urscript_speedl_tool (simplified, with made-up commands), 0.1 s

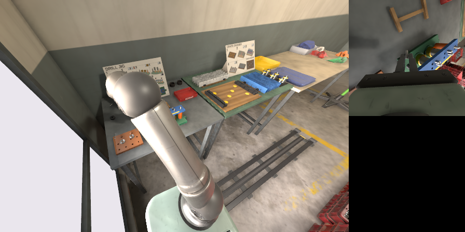R -175 508 519, 46 86 23, 86 -50 12, 10. Base. Head -22 46. Camera 599, 0 72 69, 100 0 0

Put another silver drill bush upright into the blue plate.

speedl(in_tool([-0.023, 0.128, -0.005, -0.26, -0.51, -1.17]), a=5)
rq_move(255)
set_base([0.000, 0.000, 0.00])
set_head([0.00, 0.00])
